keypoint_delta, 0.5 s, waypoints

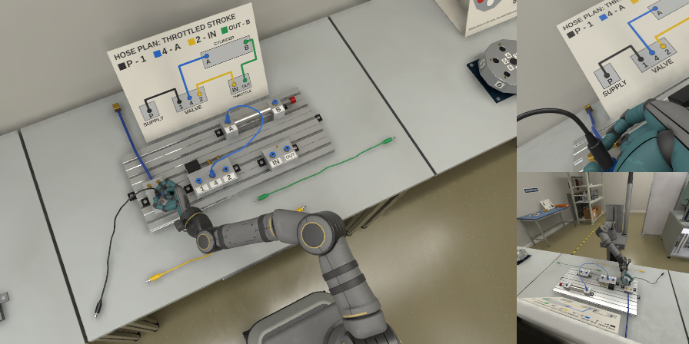R -237 1131 392, -95 26 16, 16 -2 99, 10, tips 18 24 89, 15 56 92, 6 37 54. Camera 2048, 4 92 38, 100 -4 0

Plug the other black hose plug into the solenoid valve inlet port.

R509500498500499497502499506t496497501i499503500m500500507
